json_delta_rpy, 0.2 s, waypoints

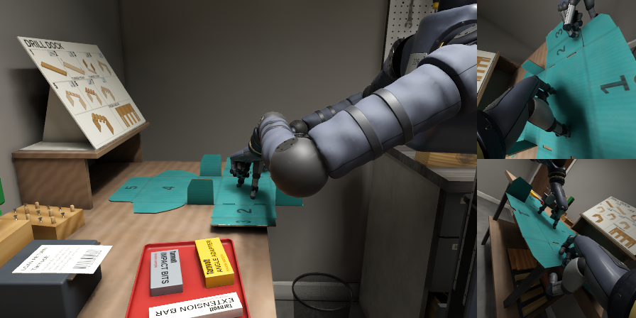R 448 -289 -29, 23 39 -89, 45 77 46, 28, tips 16 17 107, 16 77 107, 6 43 74, -10 40 66, -22 39 59. L 496 -78 -5, 17 9 -98, -57 82 -2, 60, tips 12 7 124, 14 -91 127, 6 -45 63, -10 -43 56, -22 -42 51. Base. Camera 333 834 339, 19 -94 -27, -98 -20 0

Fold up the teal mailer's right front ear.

{"right": {"position": {"x": 0.1, "y": 14.5, "z": 0.7}, "rotation": {"roll": -2.2, "pitch": 1.5, "yaw": -0.1}, "grip": 0.29, "thumb": {"thumb_x": 0.8, "thumb_y": -0.3, "thumb_z": -0.4}, "index": {"index_x": -0.3, "index_y": 0.2, "index_z": 0.1}, "middle": {"middle_x": -0.7, "middle_y": 0.2, "middle_z": -0.4}, "ring": {"ring_x": 0.1, "ring_y": -0.6, "ring_z": 0.2}, "little": {"little_x": 0.9, "little_y": -0.4, "little_z": 0.6}}, "left": {"position": {"x": 0.6, "y": 5.1, "z": -18.4}, "rotation": {"roll": 0.6, "pitch": 0.8, "yaw": 0.1}, "grip": 0.48, "thumb": {"thumb_x": 3.1, "thumb_y": -17.2, "thumb_z": 2.8}, "index": {"index_x": 2.3, "index_y": 8.0, "index_z": 0.9}, "middle": {"middle_x": -0.1, "middle_y": 0.0, "middle_z": 0.6}, "ring": {"ring_x": -0.3, "ring_y": -0.1, "ring_z": 0.6}, "little": {"little_x": 0.4, "little_y": 0.0, "little_z": 0.1}}}
